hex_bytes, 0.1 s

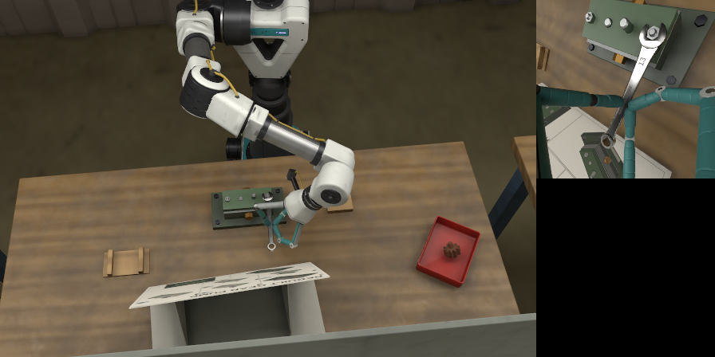R -30 1378 710, -55 83 5, 83 56 -8, 6, tips 0 -9 166, 5 8 163, -3 9 163. Base. Camera 1423, -1 85 53, 100 2 0

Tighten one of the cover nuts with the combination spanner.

8077C482B80687E8B5FFF800800800800800800800800800800800800
